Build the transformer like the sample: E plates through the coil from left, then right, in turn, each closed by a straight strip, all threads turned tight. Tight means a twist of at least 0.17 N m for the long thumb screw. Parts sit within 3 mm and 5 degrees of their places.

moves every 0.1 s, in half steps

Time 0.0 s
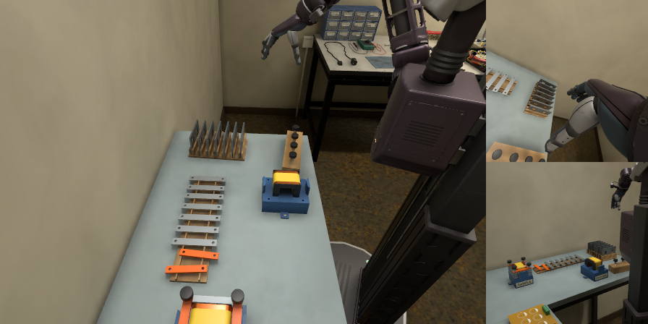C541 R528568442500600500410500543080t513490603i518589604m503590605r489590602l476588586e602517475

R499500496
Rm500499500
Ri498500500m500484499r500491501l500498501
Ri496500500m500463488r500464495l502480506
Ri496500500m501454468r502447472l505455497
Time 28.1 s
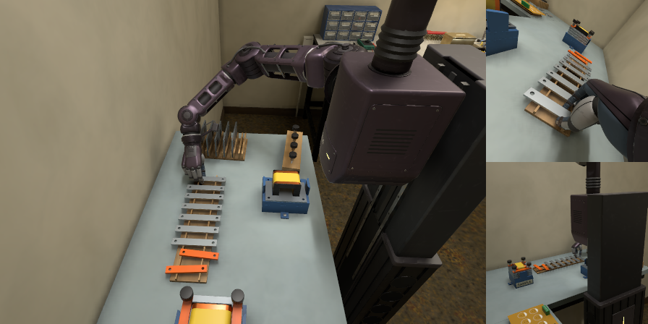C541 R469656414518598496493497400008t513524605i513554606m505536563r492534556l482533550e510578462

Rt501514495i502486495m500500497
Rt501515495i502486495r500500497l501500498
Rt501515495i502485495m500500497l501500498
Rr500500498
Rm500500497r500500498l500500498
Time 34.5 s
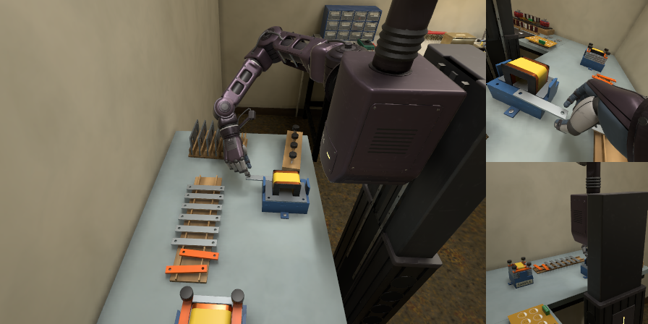C541 R505644410542590493491496400015t513520604i513559605m506536562r492534556l482533550e526570474

R463520513e475508485
R491522504
R513518498
R533510496
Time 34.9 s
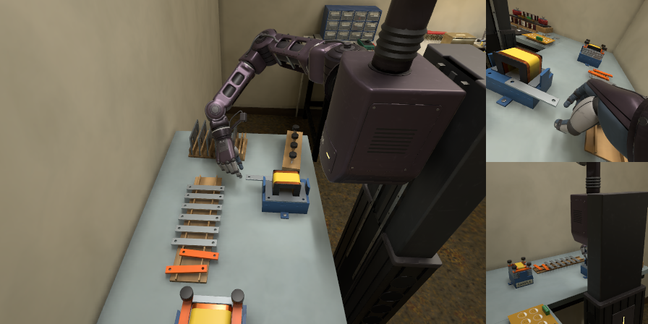C541 R501648412542590493491496400015t513520604i513559605m506536562r492534556l482532550e523572473

R550504496
R560498496
R564496495
R558494493
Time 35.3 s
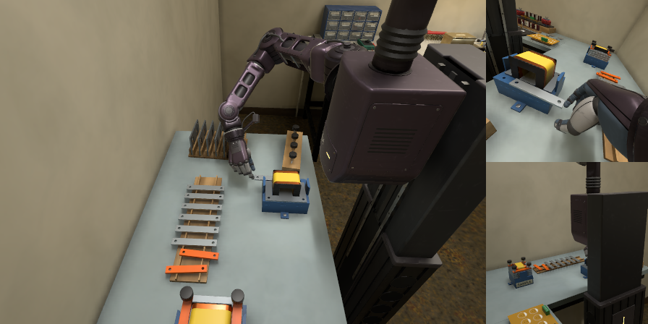C541 R511648412542590493491497400015t513520604i513559605m506536562r492534556l482532550e530571476

R544494495
R529496496
R517498497
R509500498
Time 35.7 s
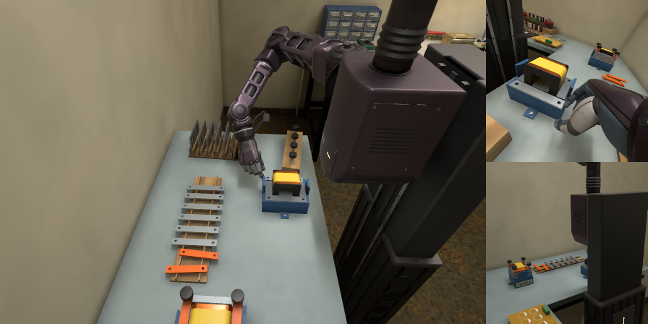C541 R518647411542590493491497400015t513520604i513559605m506536562r492534556l482532550e534571478

R500500498
R488492500
R475482503
R470460506e500482502
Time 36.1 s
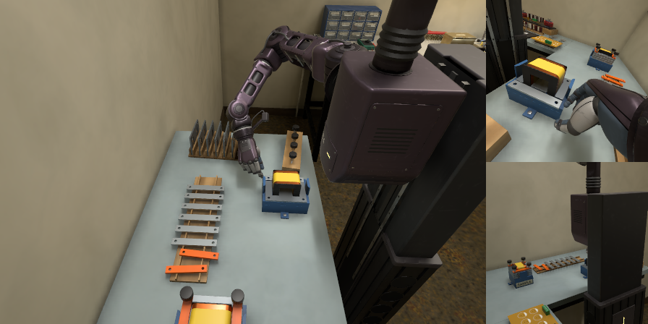C541 R516646412542590493491497400015t513520604i513559605m506536562r492534556l482532550e534571478

R475440511e511474506
R487420512e528464514
R498414510
R501440504
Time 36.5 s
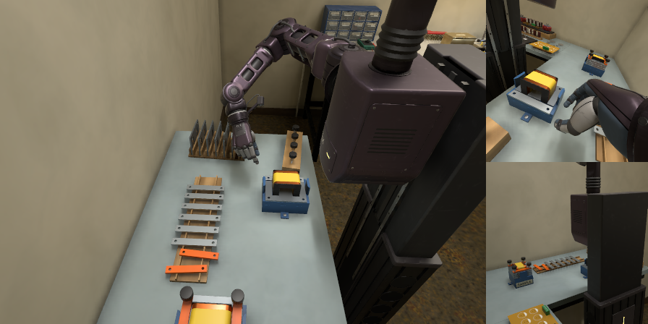C541 R513632414542591493491497400015t513520604i513559605m506536562r492534556l482532550e538565480

R502474500500500498500
hold
hold
hold
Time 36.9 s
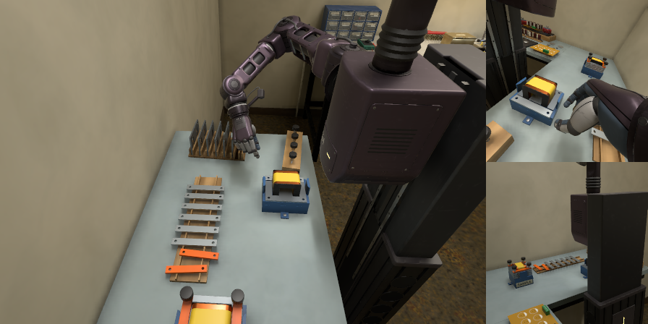C541 R513629414543590493491497400015t513520604i513559605m506536562r492534556l482532550e539564480

hold
B496498496
B486494483
B471489464
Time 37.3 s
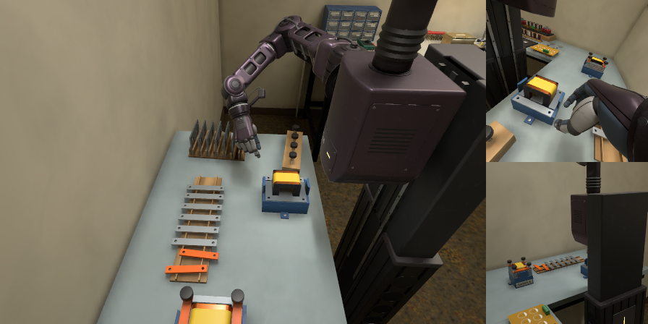C541 R515629416543590493489497401015t513520604i513559605m506536562r492534556l482532550e543564482

B457484447
R514496500 B449480437
B445479434
B449481438
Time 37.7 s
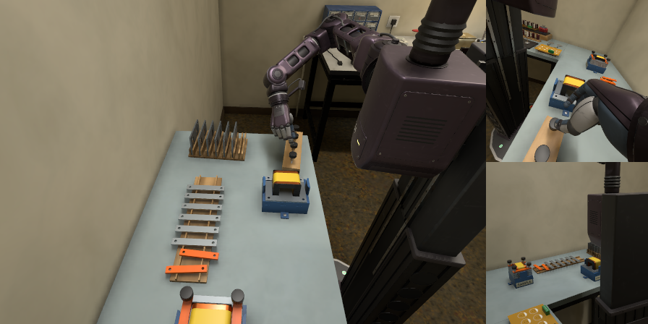C541 R547629432540590485473496404015t513520604i513559605m506536562r492534556l482532550e584564491

B457484448
B470488462
B485494481
hold
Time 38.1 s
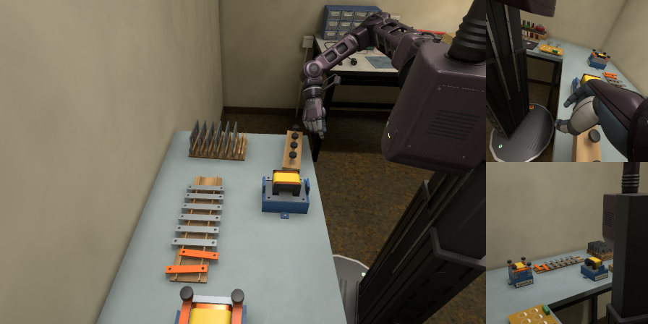C541 R569628439538590481462496408015t513520604i513559605m506536562r492534556l482532550e612564494

hold
hold
hold
hold
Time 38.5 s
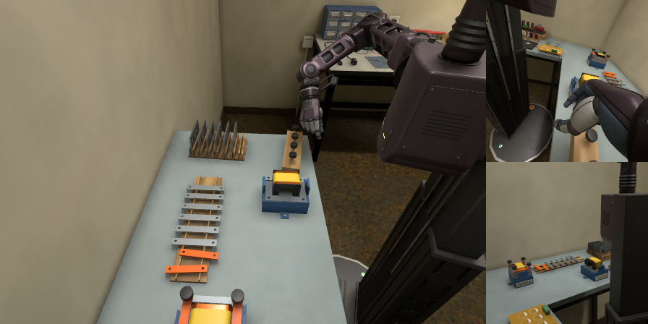C541 R567629438539590481462497408015t513520604i513559605m506536562r492534556l482532550e611564494

hold
hold
hold
R478500504505498514500t500490500i500509500
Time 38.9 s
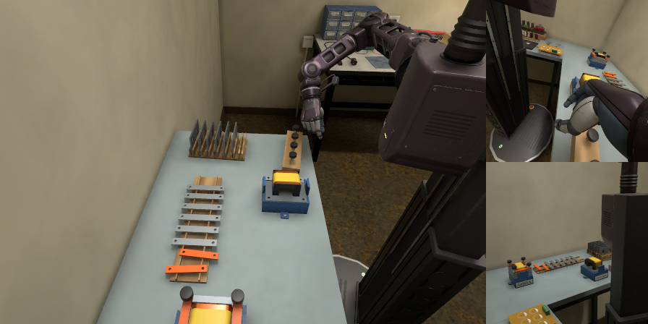C541 R567629439539590481462497408015t513520604i513559605m506536562r492534556l482532550e611564494

R459502510511496527500i500510500
R434506519519492544500
R420508522522490554500
R410510525522488562500
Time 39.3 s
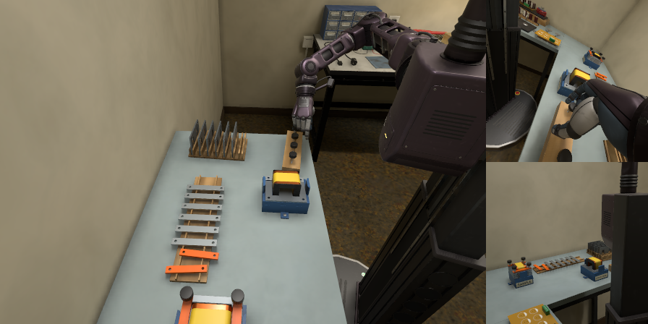C541 R557630442519598490466497406029t513511604i513569605m506536562r492534556l482532550e609563494

R408510526523488564500
R408512528521488564500e486502499
R408512528519488566500
R407512530519488566500
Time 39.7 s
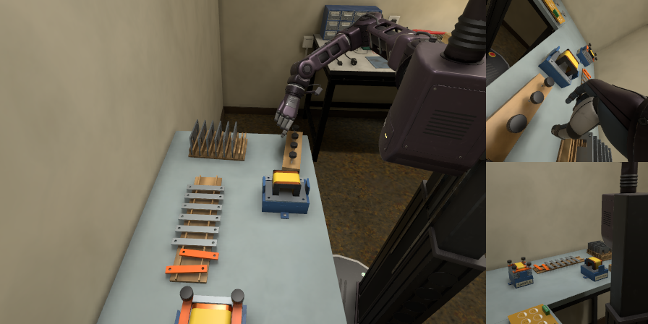C541 R535632449472596505476498403030t513510604i513569605m506536562r492534556l482532550e606564494

R406514528517490567500
R406516528515488567500
R408518528513488565500
R418526527512490555500
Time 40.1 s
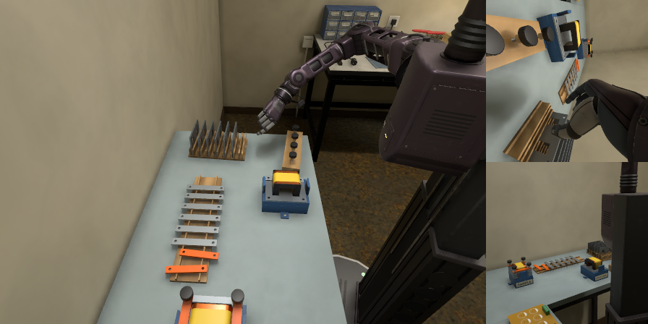C541 R516634454433573509486499401030t513510604i513569605m506536562r492534556l482532550e603573493

R432534521508494543500
R449546513505496526500
R464550506501500512500
R482534500
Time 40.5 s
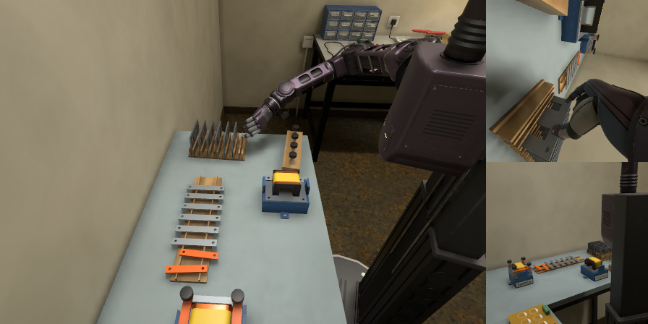C541 R504642458419558509489500401030t513510604i513569605m506536562r492534556l482532550e600588488

R494514497500500502500
hold
hold
hold
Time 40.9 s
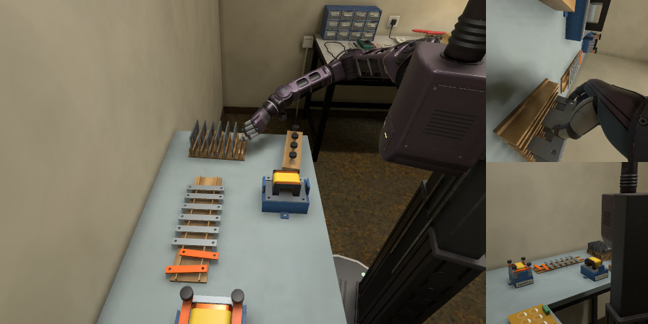C541 R503644458419558509489500401030t513510604i513569605m506536562r492534556l482532550e599590487

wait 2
R486510501
R470522503
R462528502
R468524501
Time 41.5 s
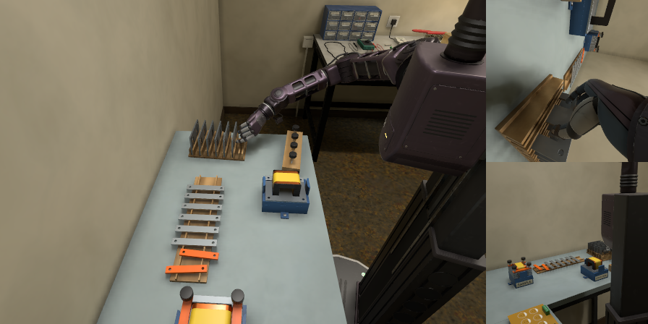C541 R498648459419558509489500401030t513510604i513569605m506536562r492534556l482532550e595594485

R482512500
R494504499500500500500
hold
hold
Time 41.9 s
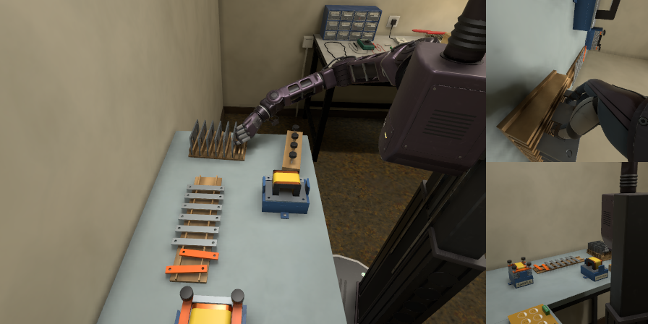C541 R496649459419558509489500401030t513510604i513569605m506536562r492534556l482532550e593596483

hold
R500498498t500506500i500495500
R498498498
Ri500495500
Rt500504500i500495500
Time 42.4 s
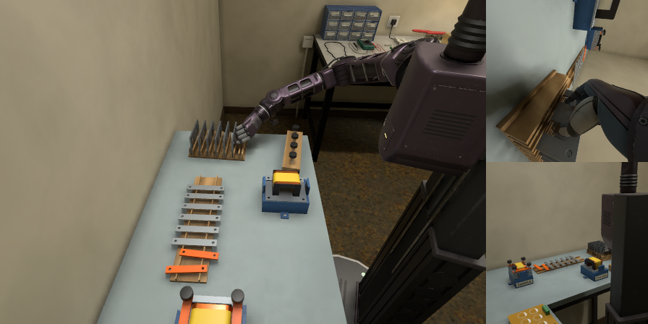C541 R496649459419558509489500401024t513514605i513565606m506536562r492534556l482532550e592596483

Ri500496500
Rt500509499i501491499m500500498r500500498l501501498
Rt501514497i502486497m500500497
R500496498t501515497i502485497r500500497l501500498
R502478498t501516496i502484496m500500497l500500498
R502456498r500500498
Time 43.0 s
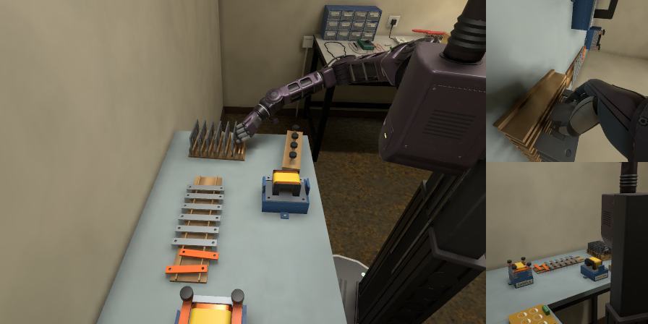C541 R496647459419558509489500401021t514516604i514563605m506537558r492534552l482533547e593595484

R500430496m500500497r500500498l500500498
R502410498i501484497r500500498
R502398496
R502394498m500500498r500500498l500501498
